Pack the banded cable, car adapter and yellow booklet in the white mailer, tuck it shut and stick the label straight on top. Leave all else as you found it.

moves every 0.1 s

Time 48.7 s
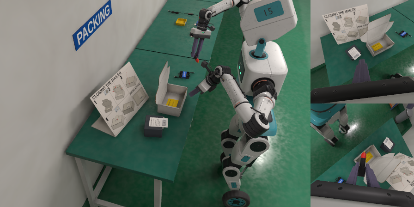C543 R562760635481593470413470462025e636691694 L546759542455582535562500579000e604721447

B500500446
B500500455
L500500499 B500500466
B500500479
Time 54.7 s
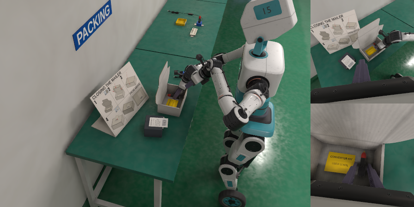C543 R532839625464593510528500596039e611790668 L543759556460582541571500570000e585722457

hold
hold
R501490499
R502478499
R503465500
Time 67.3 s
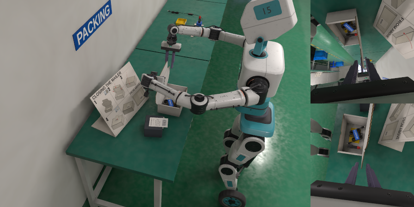C543 R521797653494598480404500528028e598746681 L505775597524553581404501528032e552742502

R499509498 L503505508
R500505498
L500501501
hold
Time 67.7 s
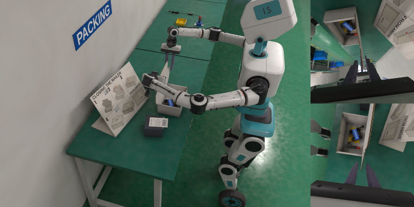C543 R521799652494598480404500528028e598747681 L506776599524553581404501528032e552743503

R500500500500500500472 L500500500500500500468
hold
hold
hold
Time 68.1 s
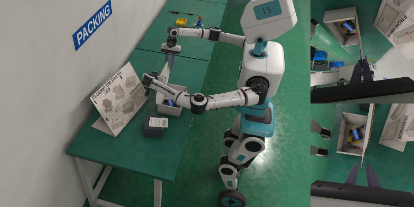C543 R521799652494598480404500528028e598747681 L506776599524553581404501528007e552743503

hold
hold
hold
hold
L502500499502500506500
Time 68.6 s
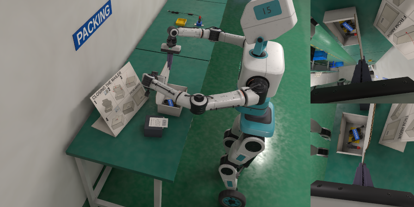C543 R521799652494598480404500528002e598747681 L506776599524553581404501528002e552743503

L505501498504500513500
L508502497506500521500
L510504497508500527500e515507459
L511505496509501529500
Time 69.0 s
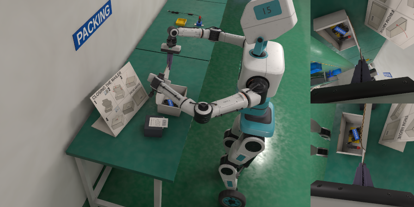C543 R521799653494598480404499528002e598747681 L509777598508551586408470526002e557745487

L511506496509501529500
L510508497509501529500
L508509497509501529500
L507510498509501529500
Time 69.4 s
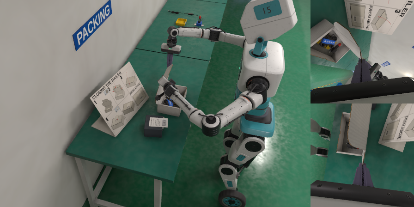C543 R521799652493598481404499528002e598747681 L513779596487538592432430519002e566753474

L506510498509501529500
L506511499509501528500
L505511500509501528500
L504511501508501528500
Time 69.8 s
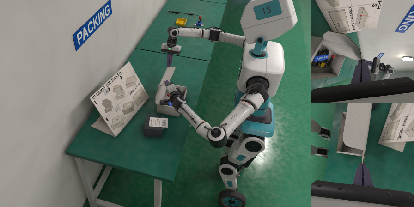C543 R521799652493598481404499528002e598747681 L516784596475517595470405509002e576770470

L503511501508501527500
L502510501507500523500
L501507500505500517500
L500501501500500501500e499500501
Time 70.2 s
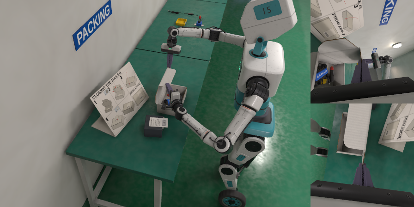C543 R521799652493598481404499528002e598747681 L517788595473498596504400499002e588791477

L500493502495501484540e477463484
L500490502493501475540e468445481
L499490501492501473540
L498490501492501474540
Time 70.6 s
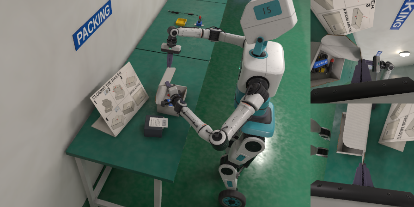C543 R521799653494598480404499528002e598747681 L516784596475516595471405509002e576769470

L497490501493501475540
L497494500495500483524
L498498500498500493500
hold
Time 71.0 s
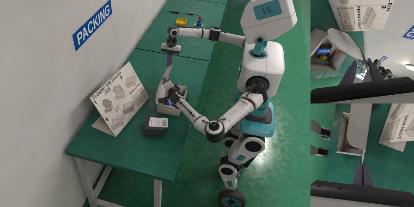C543 R521799653494598480404500528002e598747681 L515782596481529594448416515042e570758470

hold
hold
hold
L501496493499500498500
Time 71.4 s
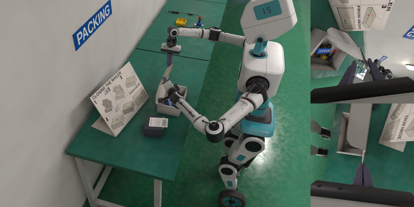C543 R521799653494598480404500528002e598747681 L515781596481529594448416515045e570758471

L501493486498501496500
L500489478497505498500
R500500500 L499486473494511502483
L496488478492521511500
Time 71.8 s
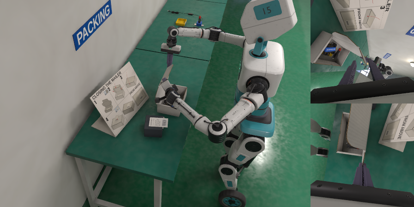C543 R521799653494598480404500528002e598747681 L515776585492536593451417528045e572755467

L493491487491530520500e477497528
L492495493491534525500e470492539
L491497495491534527500e469486545
L490500496491534527500
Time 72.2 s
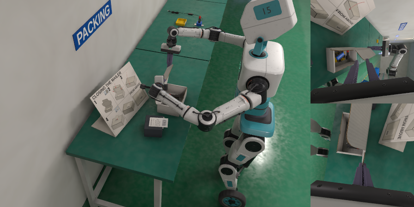C543 R521799652494598480404500528002e598747681 L511774582521551583505414551028e560751482

L490501496491534527500
L490504496491534528500
L490506496491533528500
L490509496491533528500
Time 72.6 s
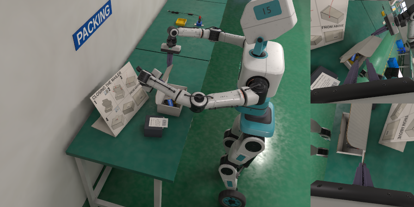C543 R521799653494598480404500528002e598747681 L507775580533569564556431546028e552742505

L490511495491533528500
L490513495491533528500
L490515495491533528500e499486513
L490516495491533527500e501491502
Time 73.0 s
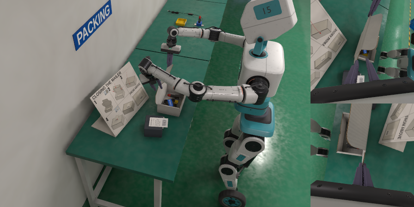C543 R521799653494598480404500528002e598747681 L502782577523591535596473508028e550735516

L491516496492532526500e500496494
L492513497493526521500
L494510498495518515500
L497510500498510508500
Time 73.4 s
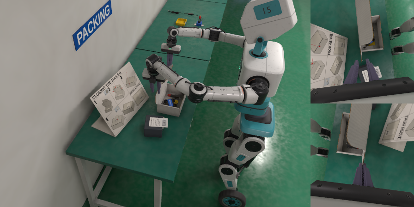C543 R521799653494598480404500528002e598747681 L499787576506598520597500474028e551734513

L500511501
L501514503
L501517504
L501518504
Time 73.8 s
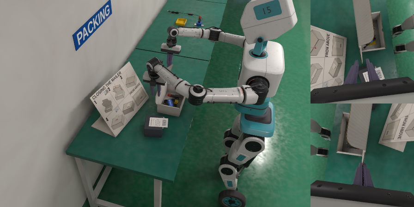C543 R521799653494598480404500528002e598747681 L500794577505598520596500473028e550737513

L501517504
L501513503
L500509502500500500472
L500504501
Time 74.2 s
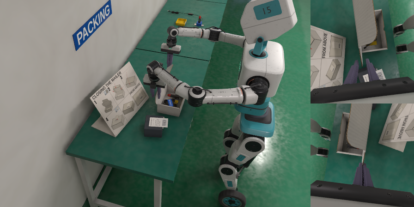C543 R521799653494598480404500528002e598747681 L500799578505598520596500473028e550740513

hold
hold
hold
hold
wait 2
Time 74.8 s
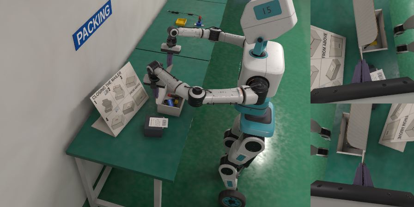C543 R521799653494598480404500528002e598747681 L500799578505598520596500473002e550740513

R503500499500506501500 L503500499500494501500
R506500498500513502500 L506500498501488502500
R508500496500518502500 L509500498501483502500e502499479
R508500495499522501500 L509500499501479500500e502496483
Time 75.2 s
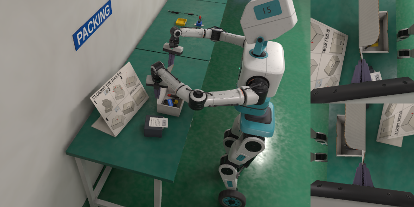C543 R523799652488598482410497544002e602749686 L502799578499598521599503489002e551740506

R508500494499524500500 L509500500501477499500
R507500494499524499500 L510500501501476499500
R506500493499523500500e505501505 L510500502501475499500
R506500492499523500500e504500504 L510501503501476499500
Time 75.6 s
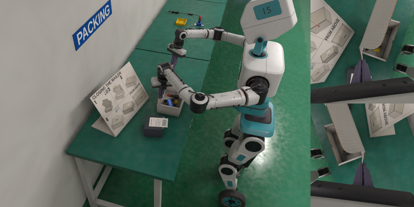C543 R526800649481597487432497573002e605751689 L506799578491597521597503526002e552740501

R506500491499524501500e503501503 L510501503501476500500
R506501490499524502500 L510501504501476501500
R506501490499523502500 L510501505502477501500
R505501490499523502500 L510501505502477501500
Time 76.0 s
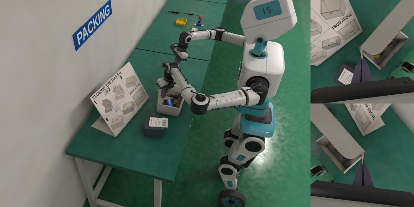C543 R529800646476597493459496591002e607752690 L510800580483597519583504555002e553740499

R503502489499523502500 L509502506502476501500
R503502489498523503500 L509502507503477501500
R505503488499522505500 L510504507504478503500
R506505488499521509500 L511505506505478507500e499500500
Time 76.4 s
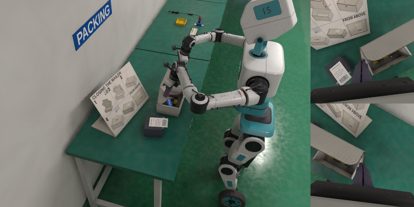C543 R531801640468595503498496600002e605754689 L515801583472595514555504584002e552740500

R506506488499520511500 L512506506507479509500
R506508489499519512500 L512508506508481509500
R507510489499518513500 L511510505508483510500
R508512490499515515500 L512512503509485512500
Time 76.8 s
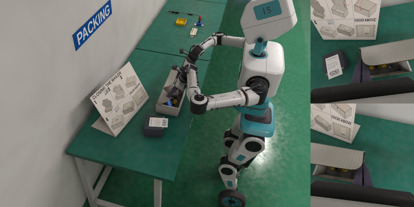C543 R534804636452587514528500596002e606760688 L519804585452586513527500596002e552743501

R509515493502509518500e508517501 L512515500509491515500
R511518495505503520500e513519503 L512518498508496519500
R511520497506500521500e516522503 L512520496506500521500
R510520498507499520500 L510520496505501521500
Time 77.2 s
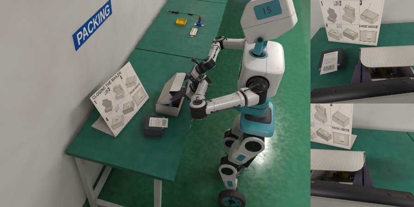C543 R538810633432570522535505594002e612769689 L524810585430570517519495598002e553753501

R508516499506499516500 L507516498504501516500
R504512500505499511500 L504511499503501511500
R502506500503499505500 L501506500501501506500
L500502500
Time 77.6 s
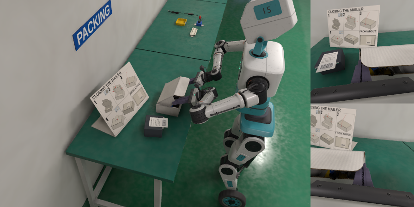C543 R541817633417550525532505595002e616776688 L527817584416549522523495597002e555762503

L500500500
hold
R500501499499500500518
hold
hold
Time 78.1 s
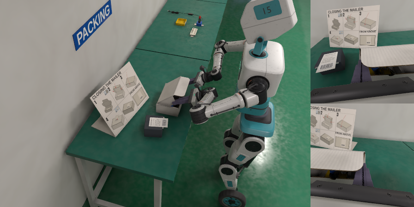C543 R541817633417550525532506595002e616776688 L527817584416550522523495597002e555761503

hold
hold
hold
R500499501
R504496499
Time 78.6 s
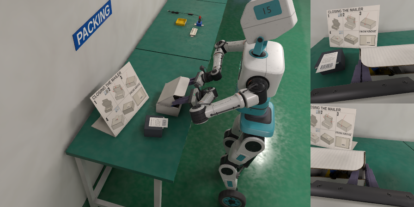C543 R541817632417550525532506595020e616776688 L527816584416550522523495597002e555761503

R510494497
R515491496
R517489498502500498500e497496501
R515488515511498490500e495483508 Le499497501
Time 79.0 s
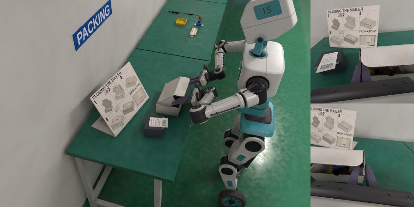C543 R547813631418551525532504595020e616775688 L527816584416550522523495597002e555761503

R511487533519495481500e497469515
R504486535520491476500
R495487526518487475500
R485489514515482476500
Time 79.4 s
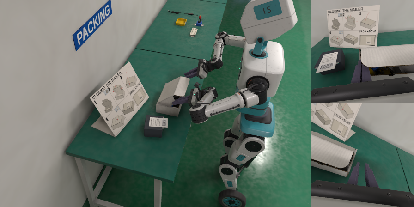C543 R548807644433567532513469594020e615761695 L527816584416550522523495597002e555761503

R477490505511478477500
R474490500508476478500
R474490498507475478500
R475490498507475478500
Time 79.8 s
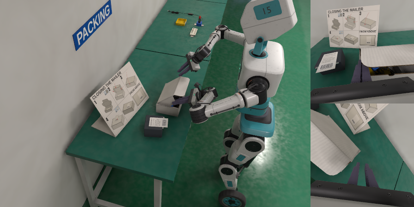C543 R538803645449583522468458585020e611748695 L527816584416550522523495597002e555761503

R475491498506475478500
R473495490500473482500
R473500481492472487500
R475506474484474494500
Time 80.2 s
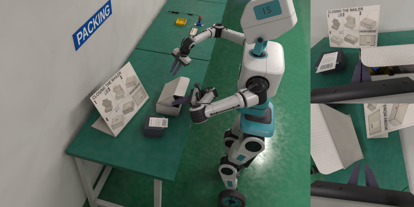C543 R526800640469595504427473563020e603743688 L527816584416550522523495597002e555761503

R476510468478476498500
R478511465475478499500
R480511465474479500500
R487513471478482500500
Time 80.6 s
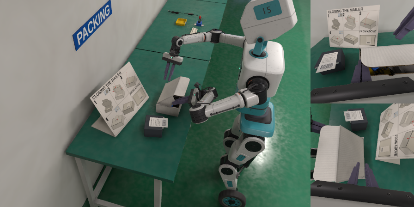C543 R517804627477591466410493543020e599752682 L527816584416550522523495597002e555761503

R495515477484486500500
R502515486491493501500
R507512494497498501500 L500500500500500500518
R506507499
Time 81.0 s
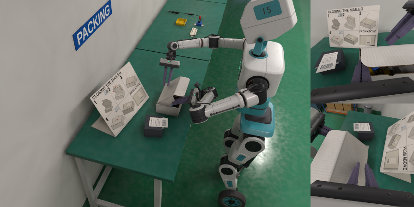C543 R516810618484582444404500527020e598759678 L527816584416550522523495597002e555761503

Re501498503
hold
hold
hold
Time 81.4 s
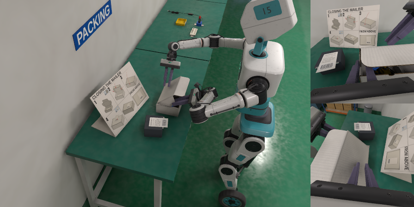C543 R517810618484582444404500527020e599759679 L527817584416550522523495597020e555761503

L501500500
L505497499
L510494497
L514492496
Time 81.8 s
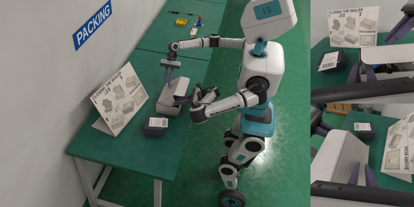C543 R517810618484582444404500527020e599759679 L529815583416550522523495597020e555761503

L517491492499500498500
L516494477494502488500e501481475
L514497464490504478500e505465456
L520499472489504472500e505466466
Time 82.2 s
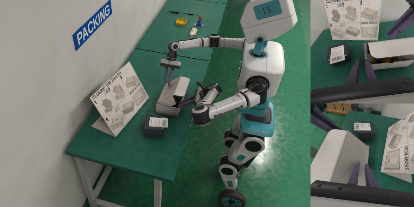C543 R517810618484582444404500527020e599759679 L538812572431570519526499597020e556753493

L527500489489502470540e499473489
L531499504490501469540e494479510
R501503500 L533498513491500469540e491485522
R502504500 L531498522491500470540
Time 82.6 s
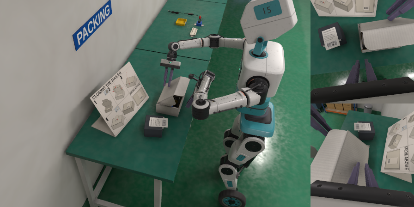C543 R517811618484582444404500527020e599759679 L551812575470595508527500596028e554744495

R503505499 L526498529492500472540
R504506499 L517499534494500476540
R504506499 L509501536495500482530
R503506499 L506501537496500485500
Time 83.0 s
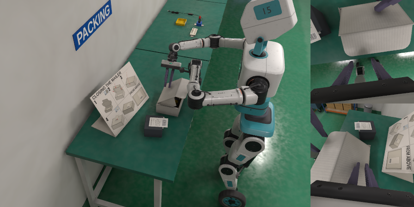C543 R518812618484582444404500528020e600760680 L558812590503600499527500596079e551745513

L505501534496500486500
R502504500 L503501521498500492500
L500501507500500498500
hold
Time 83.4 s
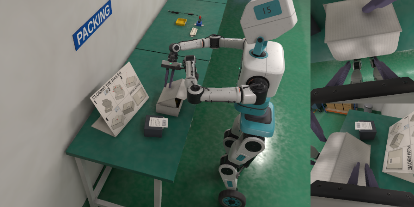C543 R518813618484581444404500527020e600760680 L559812597514599496528500596089e551747525

hold
hold
hold
L497500501
L494501502
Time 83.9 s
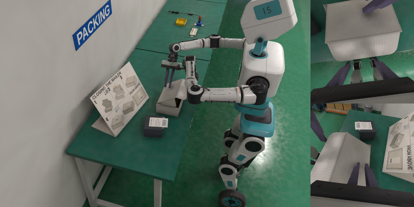C543 R518813618484581444404500528020e600760680 L558812598513599496527500596089e551747525

L492505502
L491509502
L491511503
L491512503501500502500
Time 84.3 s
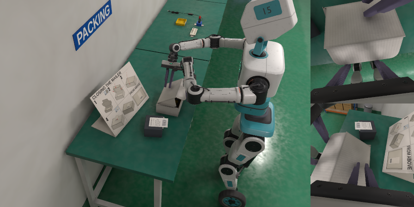C543 R518813618484581444404500528019e600760680 L556815598514599496528500596090e551748526

R501503500 L490512503501500503500
L488511504501500504500
L486509505501500504500e500498502
L484506505502500505500
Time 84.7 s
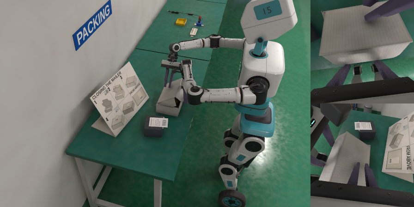C543 R518812618483581444404499528019e600760680 L552820599510599497528500596090e551750527

L483503506502500506500
L482502506502500506500
L484500505502500505500
L488499504501500504500
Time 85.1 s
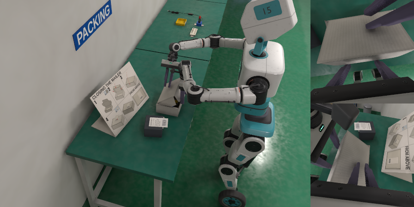C543 R517811618483581444404499528019e600760680 L545822601503600499528500596090e551750527

R505509499 L492498503
R506512498
R508515498
R508516498 L497498501501500502500
